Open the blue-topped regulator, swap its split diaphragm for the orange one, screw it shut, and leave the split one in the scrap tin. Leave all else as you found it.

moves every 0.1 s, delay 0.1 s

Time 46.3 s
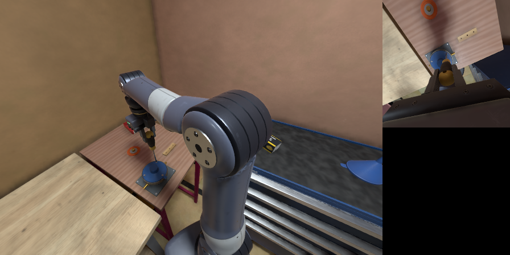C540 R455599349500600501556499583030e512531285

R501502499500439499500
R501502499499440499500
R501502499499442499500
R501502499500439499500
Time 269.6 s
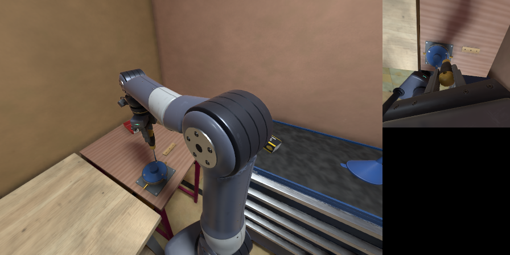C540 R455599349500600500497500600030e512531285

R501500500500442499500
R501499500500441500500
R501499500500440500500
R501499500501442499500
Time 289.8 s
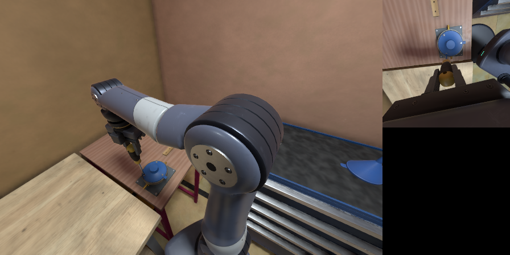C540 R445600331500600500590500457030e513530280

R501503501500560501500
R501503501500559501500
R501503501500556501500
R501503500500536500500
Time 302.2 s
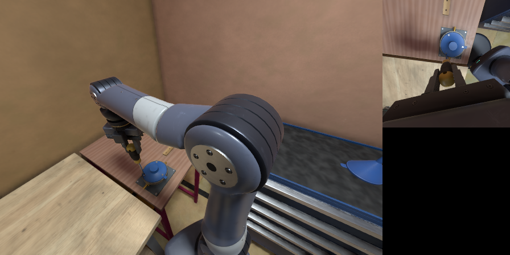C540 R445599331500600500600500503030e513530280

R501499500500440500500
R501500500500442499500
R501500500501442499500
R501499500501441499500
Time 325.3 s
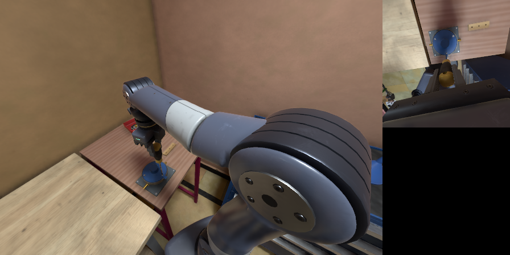C540 R466598331500600500526500597030e525529270

R501500500500441499500
R501500500500442499500
R501499501500441500500
R501500501500441500500
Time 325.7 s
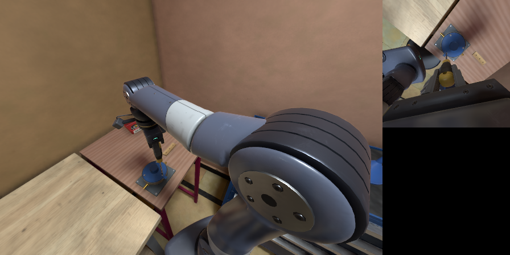C540 R466598331500600500442500581030e525529270

R501500500500442499500
R500500500500445499500
R500504501500465500500
R501507501500491500500
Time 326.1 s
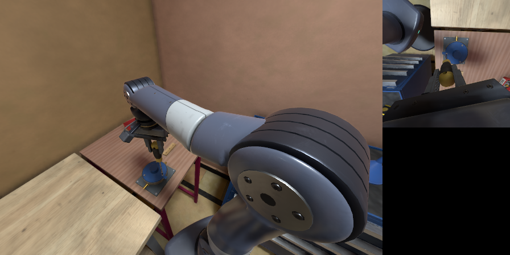C540 R466598331500600500400500509030e525529270

R501505500500523500500
R501503499500547501500
R501503499500558501500
R501503499500558501500
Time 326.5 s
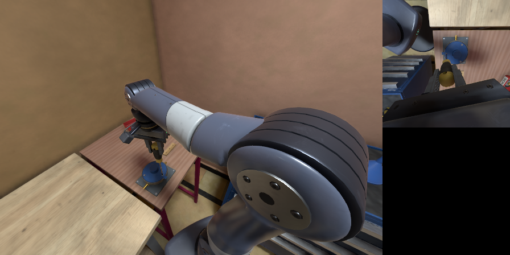C540 R466600331500600500405500533030e525529270

R500503500499560501500
R500503500499559501500
R500503500499559501500
R500503499499560501500
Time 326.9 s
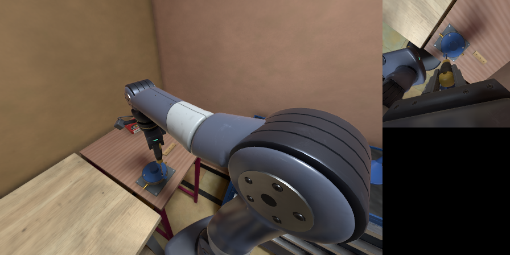C540 R466600331500600500464500593030e525529270

R500503499499560501500
R500503499499559501500
R500503500499560501500
R500503500499559501500
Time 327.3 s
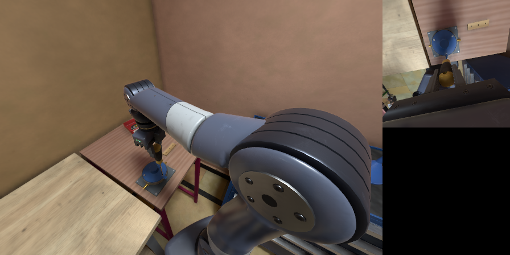C540 R466600331500600501550499587030e525529270

R500503500499559501500
R500503500499561501500
R500503500499559501500
R500503500499560501500
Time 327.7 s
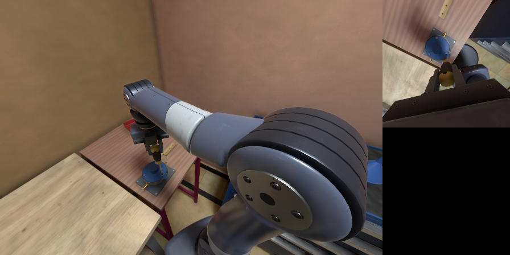C540 R466600331500600501598499518030e525529270

R501503500499560502500
R501503500500561502500
R500503500499559501500
R500503500499559501500
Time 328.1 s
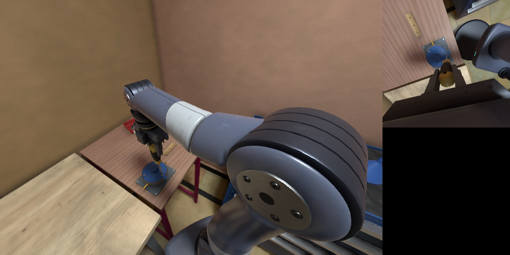C540 R466600331500600501576500435030e525529270

R501503500499559501500
R501503500500555501500
R501503500500535501500
hold
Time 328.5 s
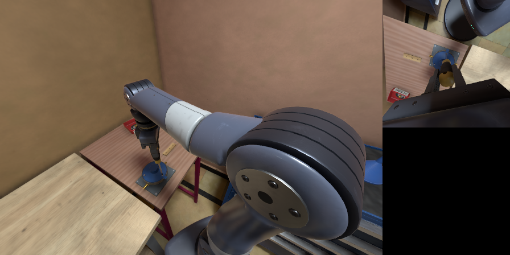C540 R466600332500600500501500400030e525529271

hold
hold
R500499500
R500495500500497500500
R500495500500476500500
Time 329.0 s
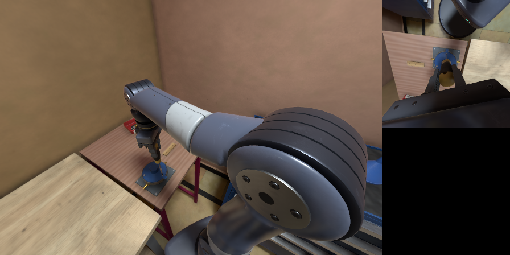C540 R466600332500600500490500401030e525529270

R501497500500454500500
R501499500500445499500
R500499499500441499500
R500500499500440499500
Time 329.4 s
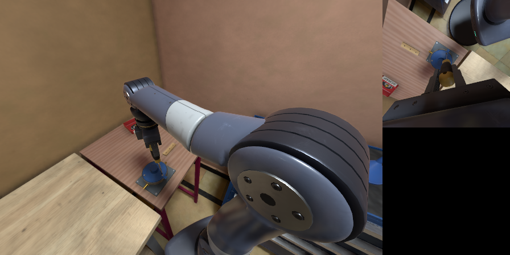C540 R466598331500600500544500410030e525529270

R501500500500441499500
R501499500500442499500
R501499500500442499500
R501500499500441499500
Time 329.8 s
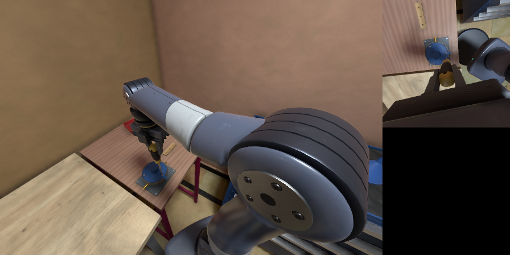C540 R466598331500600500597500477030e525529270

R501500499500441499500
R501500500500441499500
R501499500500441499500
R502499500500442499500
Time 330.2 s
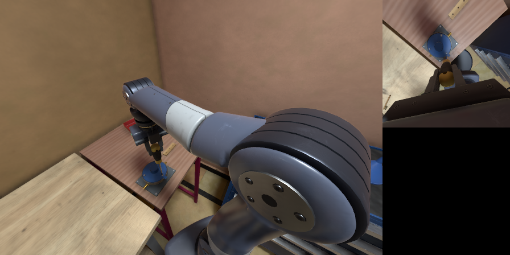C540 R466598331500600500579500562030e525529270

R502500500500442499500
R501500500500441499500
R501500501500441499500
R501500501500441499500
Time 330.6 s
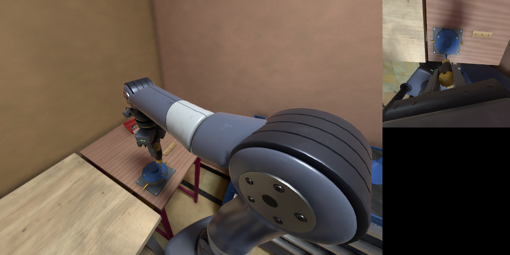C540 R466598331500600500503500600030e525529270

R501499501500442499500
R501499500500441500500
R501500500500442500500
R501500501500442499500
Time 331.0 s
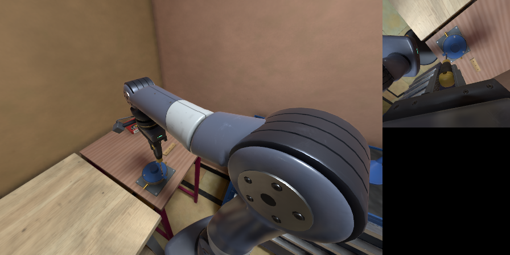C540 R466598331500600500425500566030e525529270

R500500501500445499500
R500504500500467500500
R501507500500491500500
R501505500500522500500
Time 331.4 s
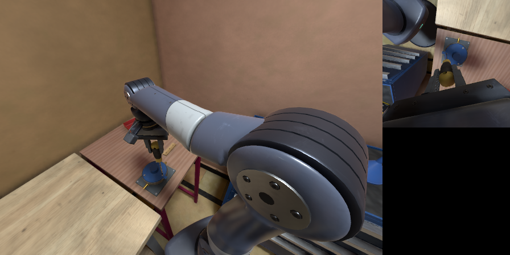C540 R466599331500600500400500499030e525529270

R501503500500547501500
R501503499500557501500
R501503499500560501500
R500503500499560500500
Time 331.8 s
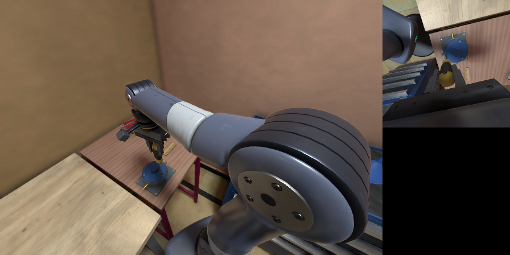C540 R466600331500600500414499552030e525529270

R500503500499561501500
R500504500499560501500
R500504499500560501500
R500504500499560501500
